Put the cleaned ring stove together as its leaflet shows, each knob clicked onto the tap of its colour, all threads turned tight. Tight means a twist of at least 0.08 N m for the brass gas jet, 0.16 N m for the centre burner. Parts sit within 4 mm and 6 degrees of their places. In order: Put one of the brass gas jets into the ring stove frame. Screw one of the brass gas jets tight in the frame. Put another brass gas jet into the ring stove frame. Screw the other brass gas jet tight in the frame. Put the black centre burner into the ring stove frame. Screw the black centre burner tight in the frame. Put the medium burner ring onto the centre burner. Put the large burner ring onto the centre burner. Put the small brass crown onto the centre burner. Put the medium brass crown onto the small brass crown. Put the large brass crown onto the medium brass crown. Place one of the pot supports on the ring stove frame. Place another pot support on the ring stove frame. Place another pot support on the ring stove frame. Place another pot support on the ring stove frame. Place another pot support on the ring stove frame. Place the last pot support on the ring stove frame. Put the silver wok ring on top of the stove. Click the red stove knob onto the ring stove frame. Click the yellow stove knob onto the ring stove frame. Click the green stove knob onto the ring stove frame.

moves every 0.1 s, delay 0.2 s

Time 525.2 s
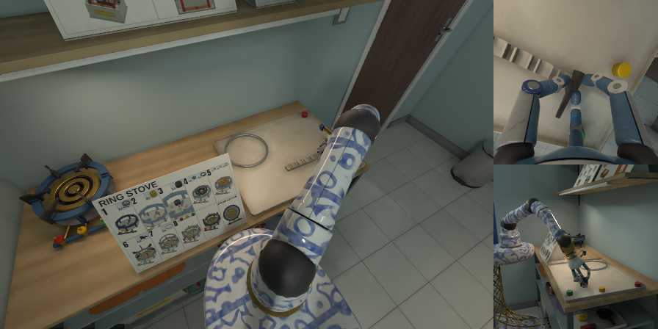C552 R594684420481591538590500544020t500483646i516509646m485509647e565583341

Rt500504500i496498500m505497500
Rt500502500i496498500
Rt500499500i496497500m501499499
Ri496497500
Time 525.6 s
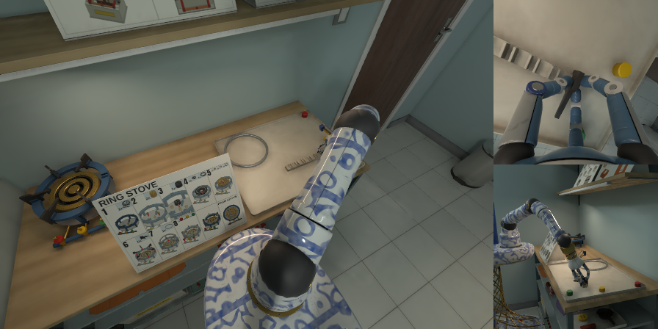C552 R594685420481591538590500544012t500486647i512508647m489507647e565583342

Rt500505498i496497498m506496497
Rt500513494i489493492m515491492
Rt500520490i482488486m522486486
Rt500520488i482487485m519486485
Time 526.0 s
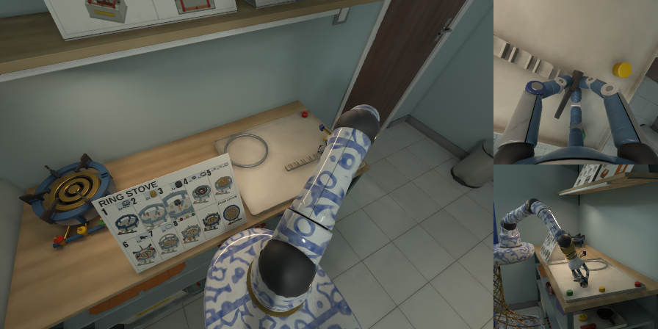C552 R594685420481591538590500544006t500486646i508506646m493506645e565583342

Ri481487486m516486487
Rt500520489
Rt500519489m515485487
hold
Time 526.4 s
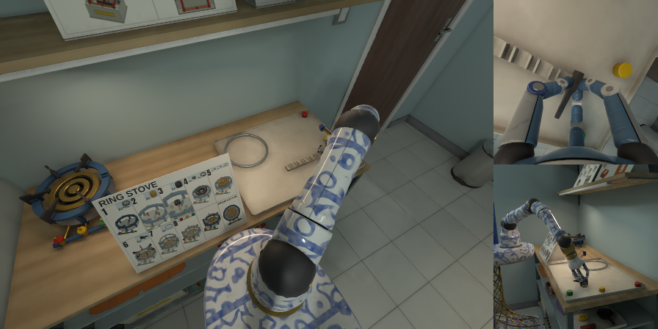C552 R594685420481591538590500544003t500487646i506506644m495506645e565583342

R500497500
R500494500
R500490500
R500488499m514484488
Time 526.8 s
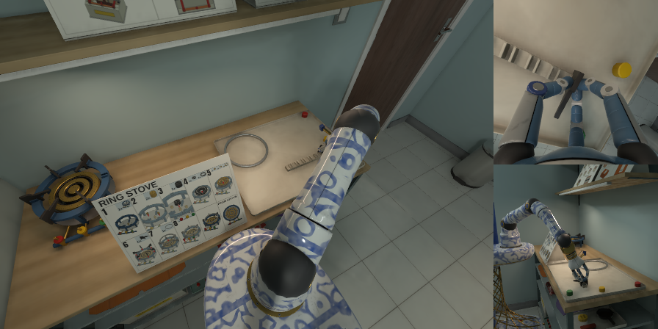C552 R594684420481591538590500544003t500487646i506506644m495506645e565582341

R500486499
R499485500
R495484501501498498500
R488485500501494496500
